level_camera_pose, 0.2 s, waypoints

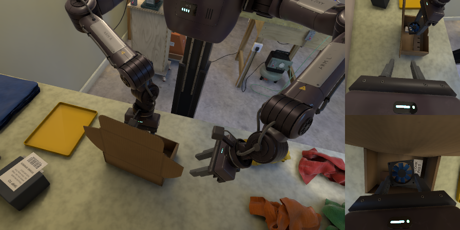R -40 624 428, -4 98 -20, -98 0 18, 64. L 135 518 287, -54 82 20, 35 0 94, 45. Base. Camera 741, 9 74 67, 99 -12 0
R490656357496598480402500518064 L534629322446582520535500594045 B500500500

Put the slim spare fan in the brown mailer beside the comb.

R499662351493598480406500533059
